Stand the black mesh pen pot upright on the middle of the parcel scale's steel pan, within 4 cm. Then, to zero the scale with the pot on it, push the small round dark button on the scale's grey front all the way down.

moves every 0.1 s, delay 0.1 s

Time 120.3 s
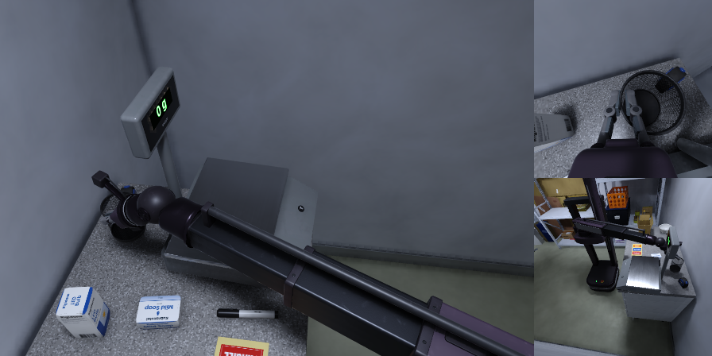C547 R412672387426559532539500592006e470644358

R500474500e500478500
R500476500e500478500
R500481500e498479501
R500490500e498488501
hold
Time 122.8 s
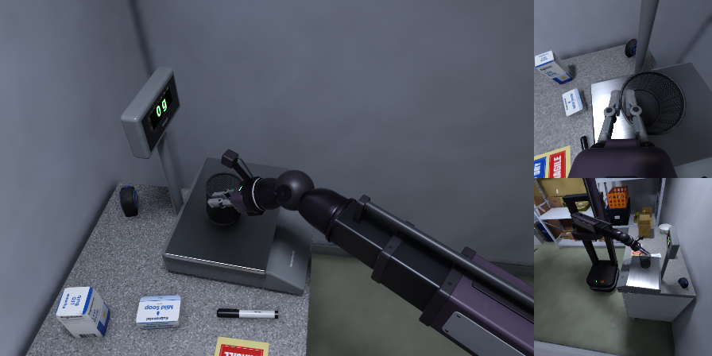C547 R475656386421551534539500592006e532631351

R507511515497500493500
R501509508497500493500
R499507503498500495500
R499504501
R500501500500500499500
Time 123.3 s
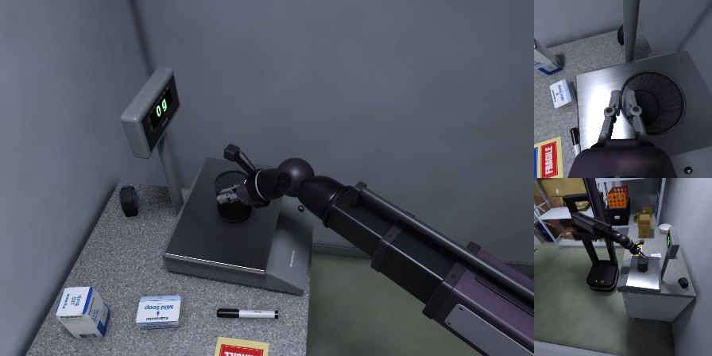C547 R478661391426560531539500592006e531631358

R500500500
hold
R500500500500500500524
hold
R499499501
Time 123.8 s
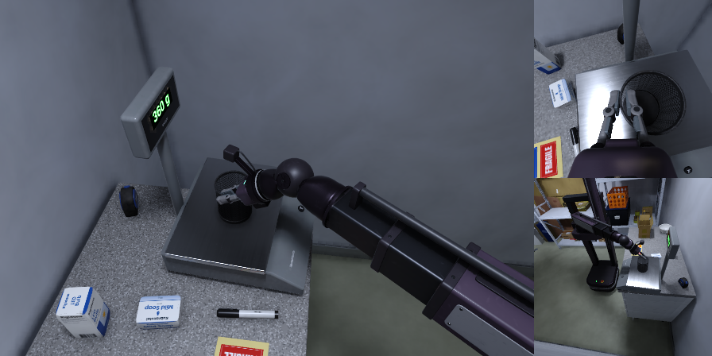C547 R478661391426560531539500592012e531631358

R499494500502500504500
R500487500504500508500
R503481501505500512500
R508478503506499514500
R523481507505498512500
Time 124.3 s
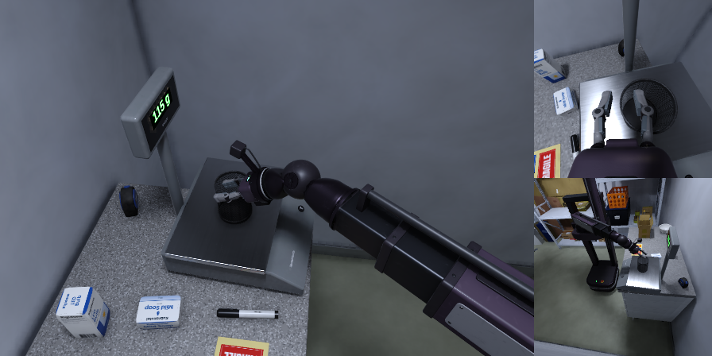C547 R478655391419548534539500592030e534631357

R538486511503496508484
R547494513501495503500
R549501514500495500470
R549505513499495497500
R548507513499495496500
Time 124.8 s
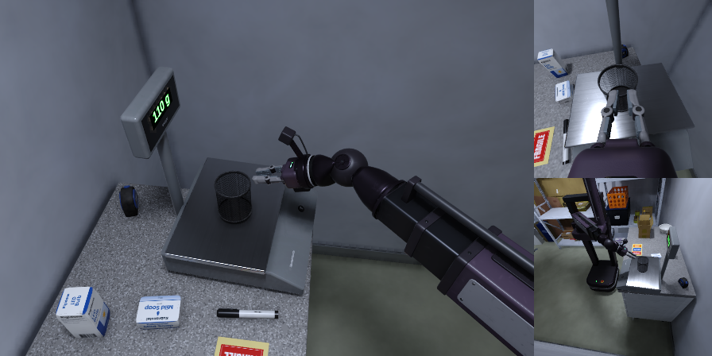C547 R500651398413541529532500595005e555631362

R548508513498495495500
R548509514498495494500
R544509513498495494500
R540509511499496494500
R532508509499497495500
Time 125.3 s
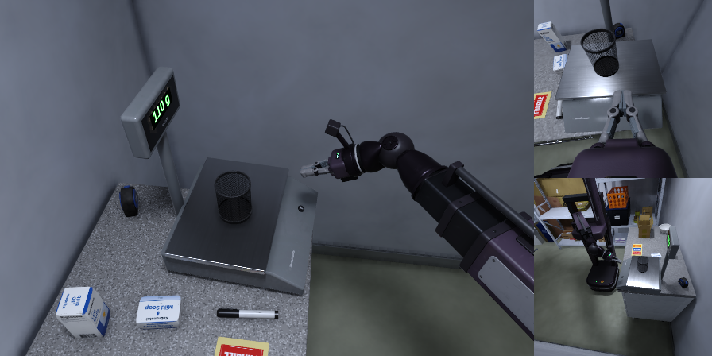C547 R525655404415549520523500597000e575631371

R524506507499497496500
R513504504
hold
hold
hold
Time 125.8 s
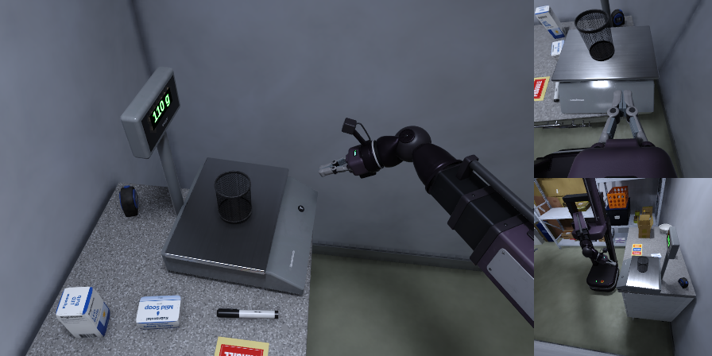C547 R534657407417553517520500598000e583631375

hold
R500504500e500504500
R500511500e500511500
R500519500e500518500
R500525501e499522501
R500529500e498523501
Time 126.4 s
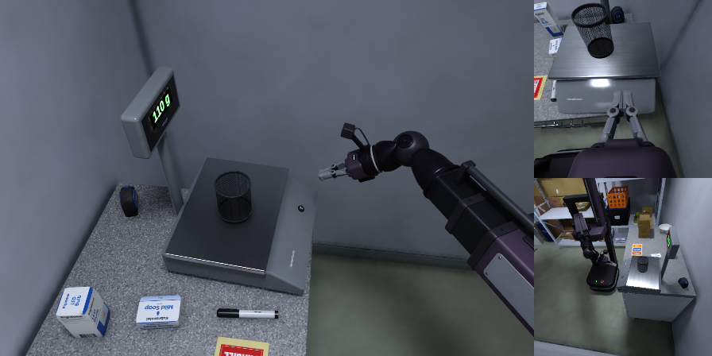C547 R534662407417553517520500598000e583636375

R500529500500500500500e498522501
R500528500e499522500
R500526500e500522500
R500525500e500522500
R500525500e500522500
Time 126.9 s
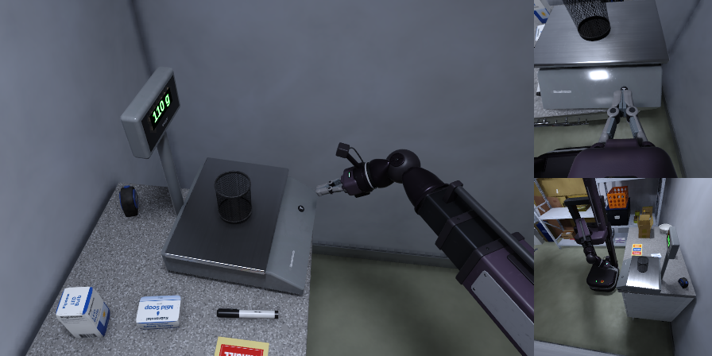C547 R534675407418555517520500598000e583648375

R500524500e500522500
R500520500e502522500
R500512500e502514500
hold
hold
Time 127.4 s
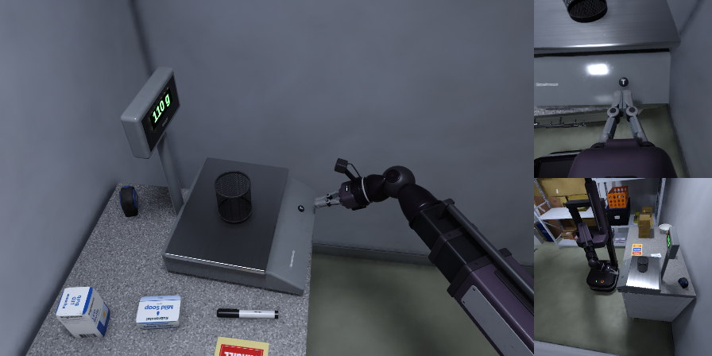C547 R534686407417553517520500598000e583660375

R496500501
R490501503500500499500
R486503504499500498500
R485504503499500497500
R487506502499500496500
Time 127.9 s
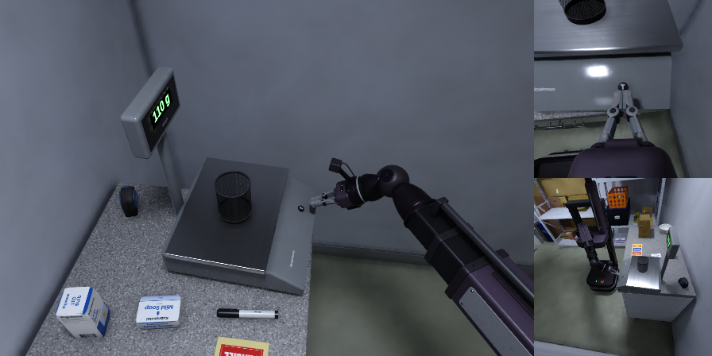C547 R530686408418555517520500598000e580659376

R489507502499500495500
R491508502499500494500
R493508502499500494500
R496506501499500495500
R497505500499500496500
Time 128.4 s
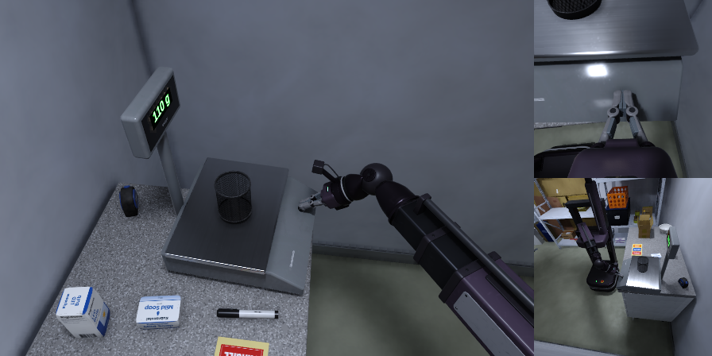C547 R524690409424563515520500598000e572659379

hold
hold
hold
R499500500500499501500
R501498500500499502500
